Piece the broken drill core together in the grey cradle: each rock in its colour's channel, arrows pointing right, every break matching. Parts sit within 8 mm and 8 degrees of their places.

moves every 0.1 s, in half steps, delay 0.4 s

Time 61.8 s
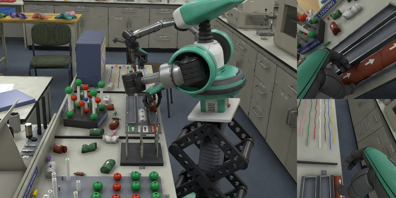C521 R489642754506600497547500588042t515519625i524576625m506575626r490540566l478539560e549575765 L512679709501600501600499505033t515478625i523429625m506430625r490457556l478458551e488627640

L500498500m500497500r500501502l500501501
L500484500m500501500r500501504l501503503
L500470500t500496500i500503500m501505500r500502510l501502508
L500456500m501505500e491472505
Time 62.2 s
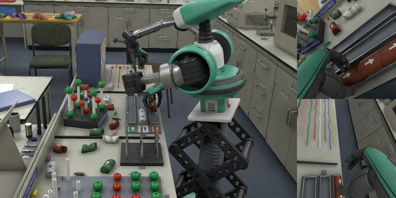C521 R489642754506600497547500588042t515519625i524576625m506575626r490540566l478539560e549575765 L512679709501600501600499505041t515482625i523425625m506426625r490457556l478458551e488627640

L495452491500502500500t501493499m500502499r500501505e482456497
L480458470503510497500t500499500m500501500r500500502e464450467
L463470445506516498500m500501500e449458425
L444478416509524495500e443464378
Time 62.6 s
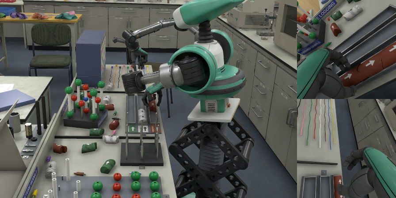C521 R489642754506600497547500588042t515519625i524576625m506575626r490540566l478539560e549575765 L512677709501600502600499505042t515482625i524426625m506424626r490459560l479461555e487626640

L433480400510528494500e449466338
L429484392510532494500e467468313
L429488392510532494500e493470301
L429492392512530492500e525472292
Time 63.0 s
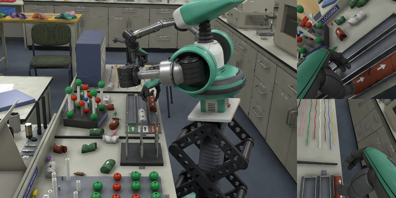C521 R489642754506600497547500588042t515519625i524576625m506575626r490540566l478539560e549575765 L508669704502600503600498499035t515478624i523428625m506427625r490460566l479461559e481617633

L426492392511530491500e556472295
L426496392509530492500e584474308
L428498393508530491500e600474336
L430498396508530491500
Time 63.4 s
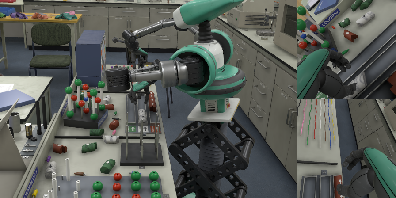C521 R489642754506600497547500588042t515519625i524576625m506575626r490540566l478539560e549575765 L496666686507599509598495480035t515478625i523428625m506428625r490459566l479461559e473610597

L431498401509528489500
L434498407509526492500
L437500414508524494500
L442502416506524492500
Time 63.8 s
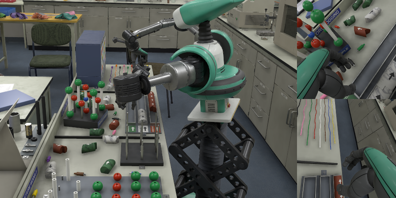C521 R489642754506600497547500588042t515519625i524576625m506575626r490540566l478539560e549575765 L479665662517598514589491456035t515478625i523428625m506428625r490459566l479461559e488605559

L442502416505526490500
L439504413504526489500
L438504411504526489500
L439506410504528489500
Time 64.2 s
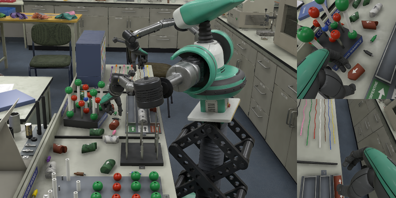C521 R489642754506600497547500588042t515519625i524576625m506575626r490540566l478539560e549575765 L466665643526595516579488440035t515478625i523428625m506428625r490459566l479461559e505603543

L443508417504526492500
L454508434502522493500
L468508453500514494500
L485504476500508497500
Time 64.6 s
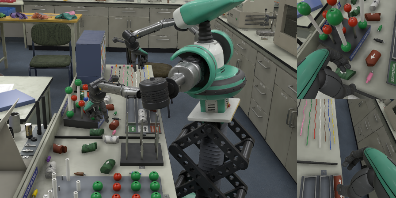C521 R489642754506600497547500588042t515519625i524576625m506575626r490540566l478539560e549575765 L453665626536592513567485427035t515478625i523428625m506428625r490459566l479461559e509602540

hold
hold
hold
Lt508496500i501493501m500498501
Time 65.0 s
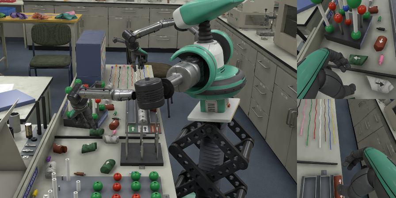C521 R489642754506600497547500588042t515519625i524576625m506575626r490540566l478539560e549575765 L444667612543590509554483417035t515478625i523428625m506428625r490459566l479461559e505603543

Lt533481496i502476499m500483503r500503508l500501503
Lt550461482i503452489m500461502r497485540l498498522
Lt545443466i502444478m498432484r493438552l491472542
Lt515437455i501457477m498442479r493404528l482427530
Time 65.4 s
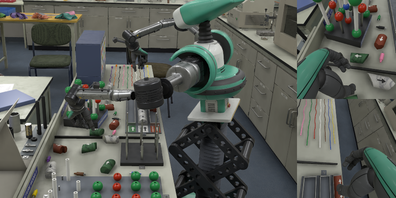C521 R489642754506600497547500588042t515519625i524576625m506575626r490540566l478539560e549575765 L443667611543590509553483417035t515478625i523428625m506428625r490459566l479461559e504603543

Lt490451463i500477484r495409492l483422507
Lt490476480m499489492
Lt494494496i500500501m500501501r500486490l499486492
Lt497505508i501509508m500532517r500511509l500500499
